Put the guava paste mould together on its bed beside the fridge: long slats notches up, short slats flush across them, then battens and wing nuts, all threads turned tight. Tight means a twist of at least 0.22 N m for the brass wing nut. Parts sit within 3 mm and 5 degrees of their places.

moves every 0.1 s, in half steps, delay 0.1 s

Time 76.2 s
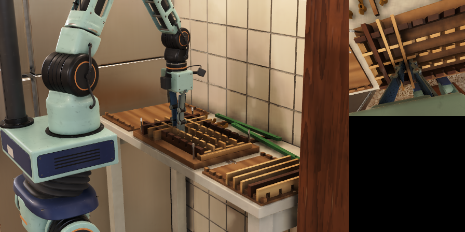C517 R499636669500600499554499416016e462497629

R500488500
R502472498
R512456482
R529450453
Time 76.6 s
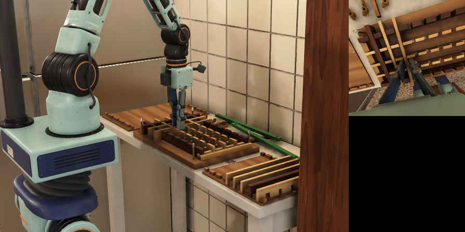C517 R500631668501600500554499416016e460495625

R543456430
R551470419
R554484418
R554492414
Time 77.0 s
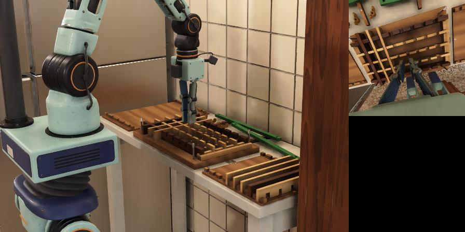C517 R510624651500600500554500416016e460491614

R555498412
R555500412
R554500414
R557500412
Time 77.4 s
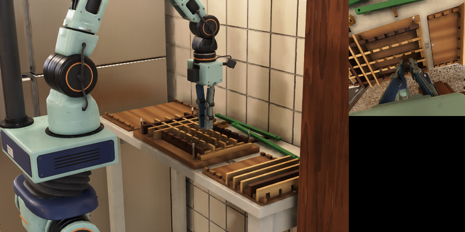C517 R523623630500600500554501416016e464491608

R557500412
R555500412
R554502414
R555506412
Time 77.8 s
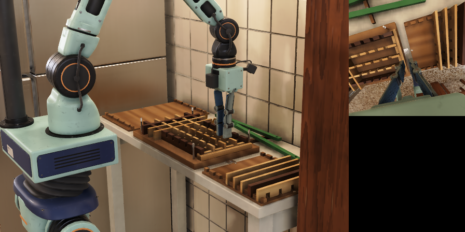C517 R535623611500600500554501416016e471493603

R554516416
R554528418
R547534427
R536534442
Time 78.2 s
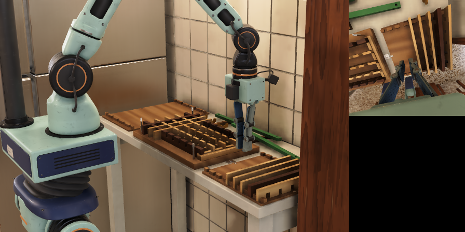C517 R545629596499600500554501416016e481498598

R523524464
R509512486
hold
hold
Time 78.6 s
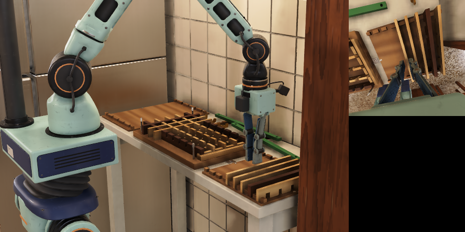C517 R548632591500600500554500416016e485500597

hold
R500508498
R500516498
R502522500
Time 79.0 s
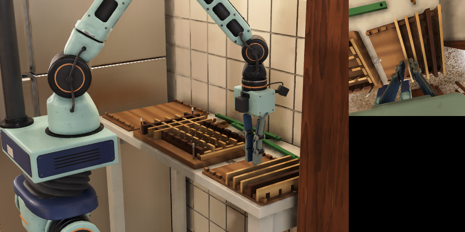C517 R548634591500600500554500416016e486501597

R502524500
R500524500
R500518500
R500508500
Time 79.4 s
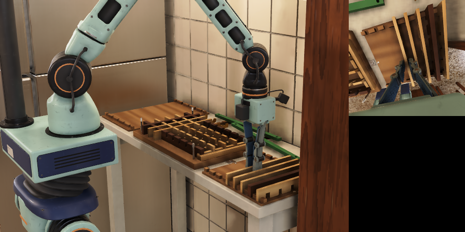C517 R548638591500600500554500416016e489503597

hold
hold
R500500500500500500484
hold
hold
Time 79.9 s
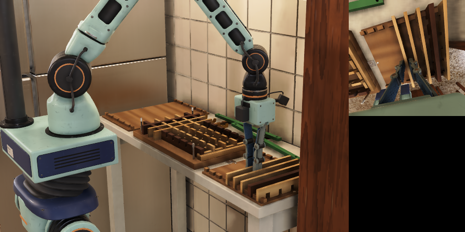C517 R548639591500600500554500416010e489503597

hold
hold
hold
R500490500
